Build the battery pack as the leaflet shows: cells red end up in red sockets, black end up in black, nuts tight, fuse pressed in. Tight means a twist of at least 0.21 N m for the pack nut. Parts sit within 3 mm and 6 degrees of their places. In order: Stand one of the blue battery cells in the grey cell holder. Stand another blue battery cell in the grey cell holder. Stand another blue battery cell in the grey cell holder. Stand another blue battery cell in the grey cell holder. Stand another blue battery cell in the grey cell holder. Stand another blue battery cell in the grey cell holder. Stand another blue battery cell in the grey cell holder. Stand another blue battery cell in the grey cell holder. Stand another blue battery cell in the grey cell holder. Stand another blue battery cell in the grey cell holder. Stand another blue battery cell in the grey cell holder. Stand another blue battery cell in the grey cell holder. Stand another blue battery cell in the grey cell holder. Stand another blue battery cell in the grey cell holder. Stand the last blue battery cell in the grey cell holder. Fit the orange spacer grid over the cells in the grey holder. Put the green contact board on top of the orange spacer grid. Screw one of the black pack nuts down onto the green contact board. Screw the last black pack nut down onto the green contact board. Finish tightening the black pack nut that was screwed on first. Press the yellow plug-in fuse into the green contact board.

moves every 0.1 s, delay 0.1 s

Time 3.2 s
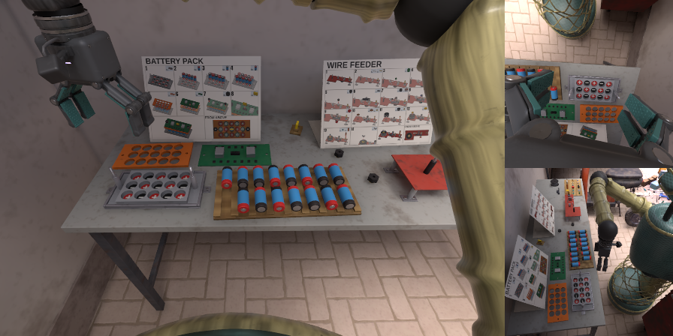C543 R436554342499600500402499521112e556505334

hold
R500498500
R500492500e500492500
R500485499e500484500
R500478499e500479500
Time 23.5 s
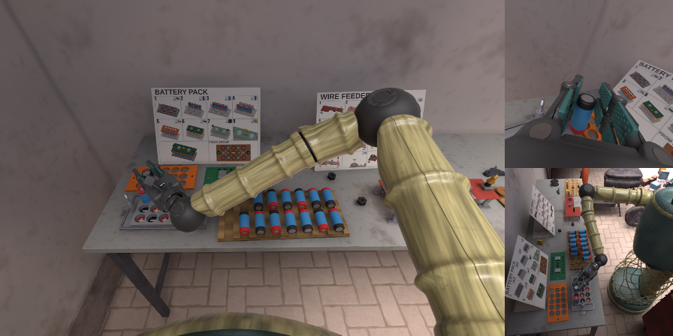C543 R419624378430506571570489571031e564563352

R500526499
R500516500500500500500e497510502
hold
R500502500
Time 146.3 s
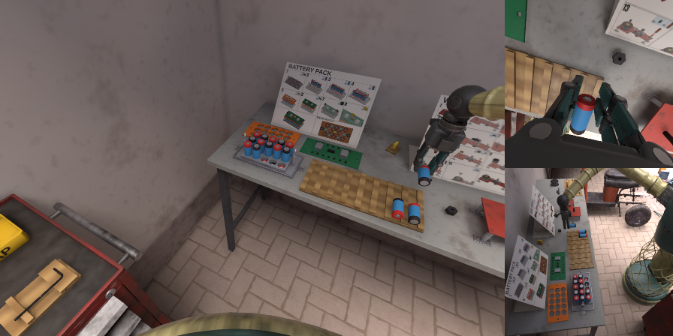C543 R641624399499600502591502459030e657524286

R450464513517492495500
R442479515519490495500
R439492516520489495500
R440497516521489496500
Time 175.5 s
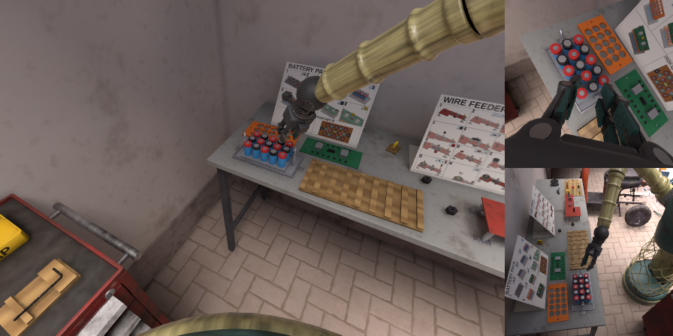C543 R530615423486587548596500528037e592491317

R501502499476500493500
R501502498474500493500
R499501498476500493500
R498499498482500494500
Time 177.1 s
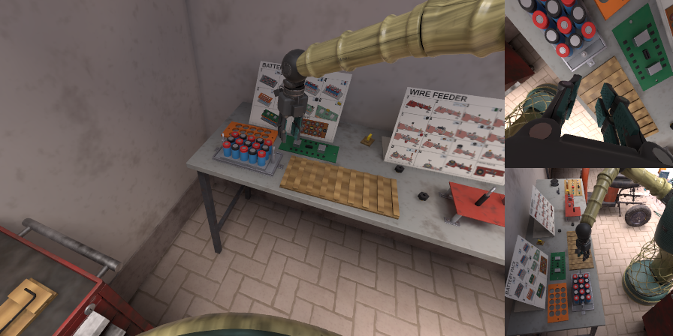C543 R530615421500600500596500528037e595510328

B500500449
B500500462
B500500480
R497500501 B505500494
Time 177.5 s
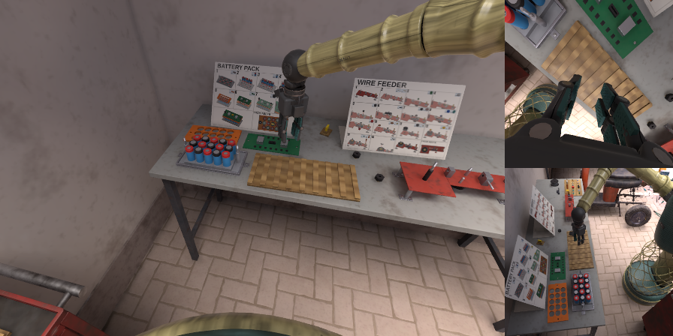C543 R531615421499600500596500528037e593510330

R496500501 B514500500
B526500500
B537500500
B546500499
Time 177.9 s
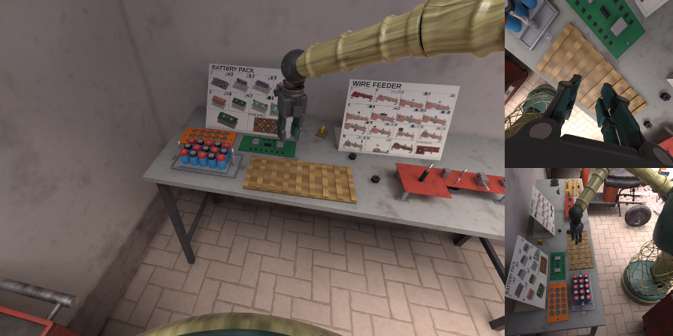C543 R530615422500600500596500528037e593510331

B553500499
B556500500
B556500500
B554500500
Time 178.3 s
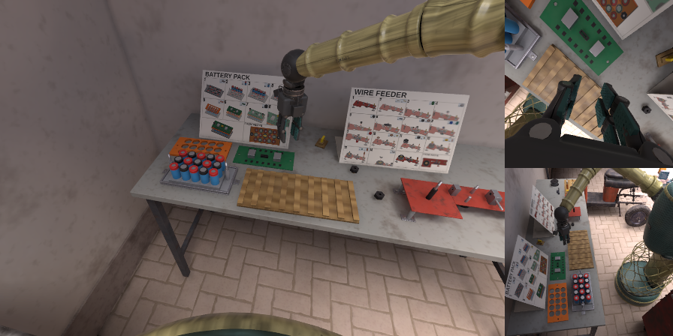C543 R530615421500600500596500528037e593510333

B548500500
B539500500
B528500500
B515500500
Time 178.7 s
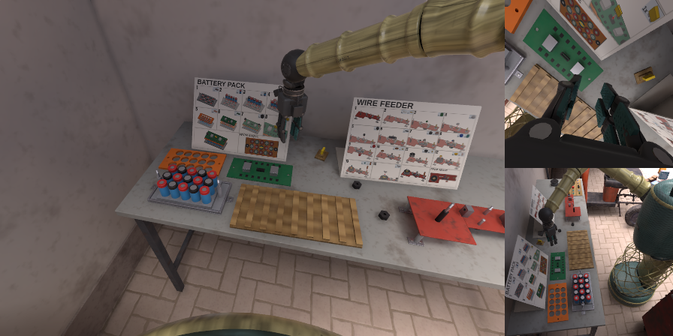C544 R530615421500600500596500528037e592510330

B505500506
B501500521
R498499500 B500500538
R497501502 B499500549
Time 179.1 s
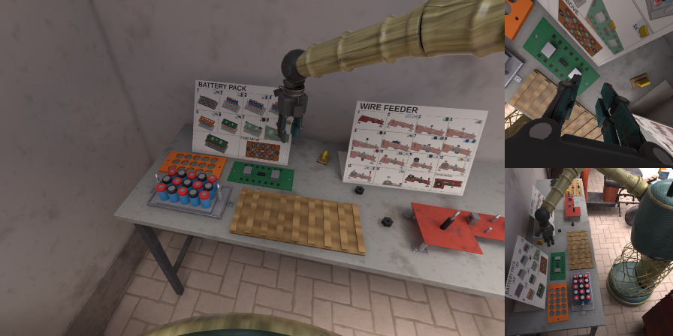C543 R530615422499600500596500528037e590510333

R497501501 B499500551
R499499499500499500500 B499500542
B499500524
R502500499
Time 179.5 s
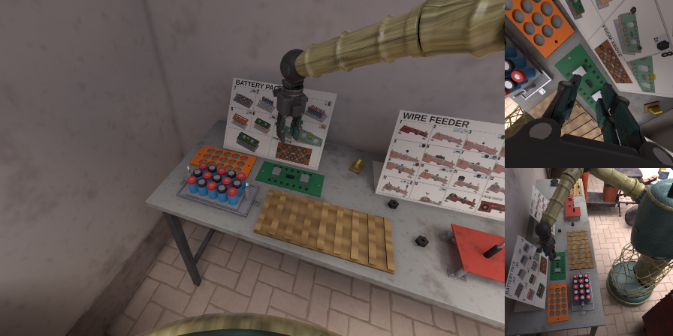C543 R530615422500600500596500529037e593510331

R503499499500501500500
hold
hold
hold
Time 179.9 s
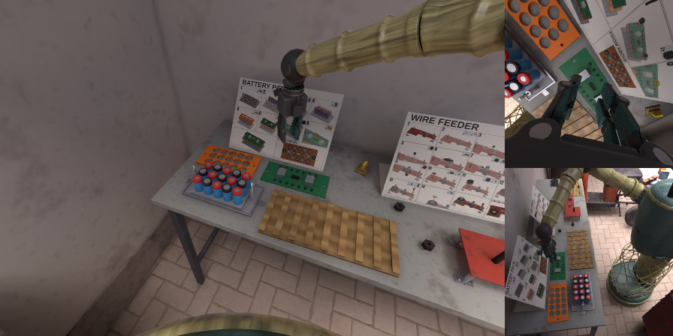C543 R530615422500600500596500528037e592510331

hold
R499500500500500500524
R492501503500502500500
R483503506500506500500
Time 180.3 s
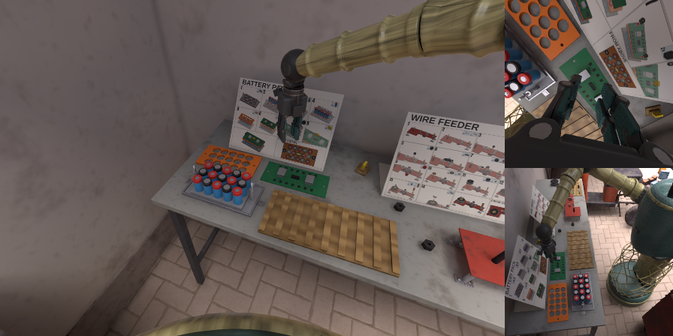C543 R530615422500600500596500528043e591510331

R469507512500511500500
R456510518500515500500
R445512521501518500500
R441511523501520500500e441516518
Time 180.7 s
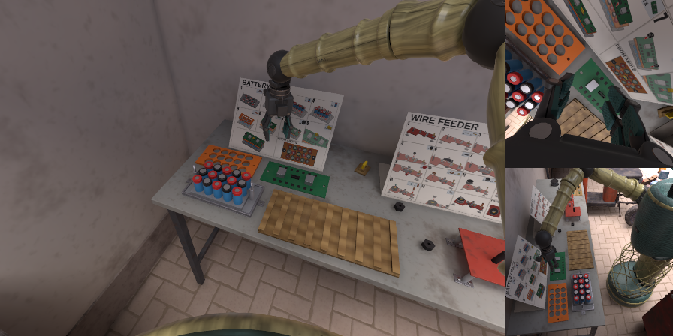C543 R514618428500600499600500510061e575516338

R440508523501520500500
R440506523501520500500e446529515
R445513521501519500500e456539516
R453522518501516500500e466546515
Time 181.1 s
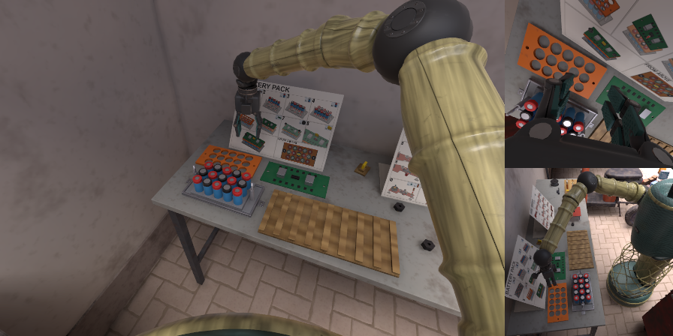C543 R492621437500600499599500483061e556524344

R467533512501511500500e474542512
R481542506501506500500
R492542503
R499538501
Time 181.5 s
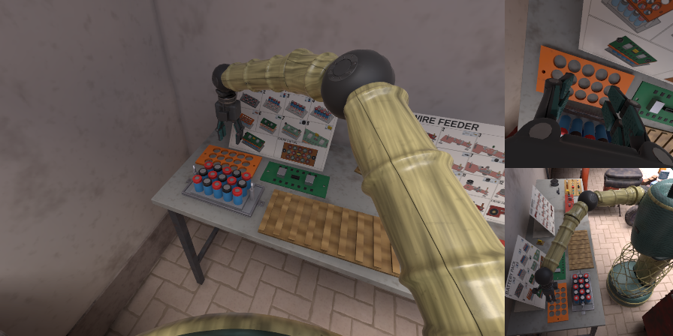C543 R476637442500600499594499466061e542545350

R501528500
R500517500
R501507499
hold
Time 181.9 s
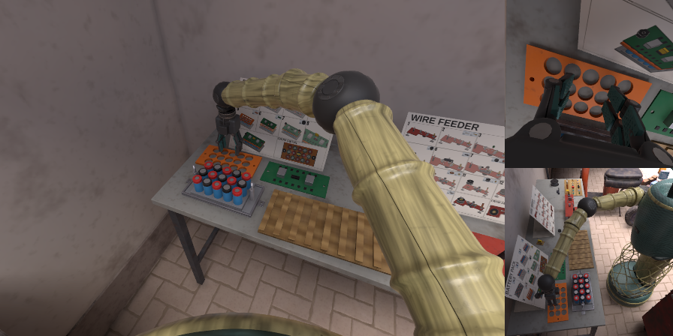C543 R476648443500600500594500466061e542550350

R501500500
hold
hold
hold
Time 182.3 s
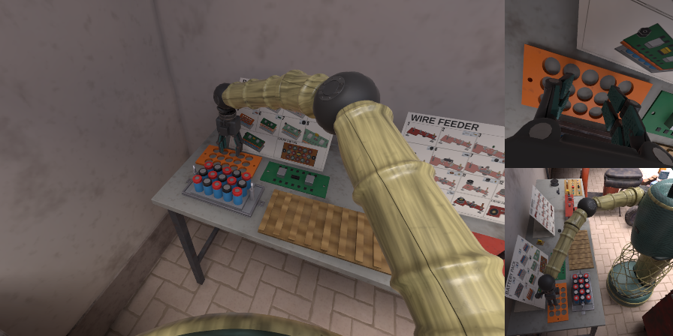C543 R477648443500600500594500466061e542550350

hold
R499504500
R498509500500501500500
R498513500
R498514500
